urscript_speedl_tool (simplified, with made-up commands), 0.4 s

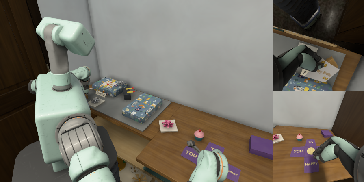R 236 590 477, -22 83 51, 92 0 40, 0, tips 10 33 104, 18 39 104, 3 41 105. L -416 645 1147, -38 56 74, -26 -83 49, 0, tips 13 -33 104, 17 -41 105, 4 -42 105. Base. Camera 750, -3 50 86, 100 5 0

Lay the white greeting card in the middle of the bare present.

right: speedl(in_tool([0.000, 0.002, 0.001, 0.00, 0.00, 0.00]), a=5)
right: rq_move(254)
right: set_thumb([0.000, 0.000, 0.000])
right: set_index([0.000, 0.000, 0.000])
right: set_middle([0.000, 0.000, 0.000])
left: speedl(in_tool([-0.184, -0.055, -0.175, 0.01, 0.86, -0.58]), a=5)
left: rq_move(255)
left: set_thumb([0.000, 0.000, 0.000])
left: set_index([0.000, 0.000, 0.000])
left: set_middle([0.000, 0.000, 0.000])
set_base([0.000, 0.000, 0.000])
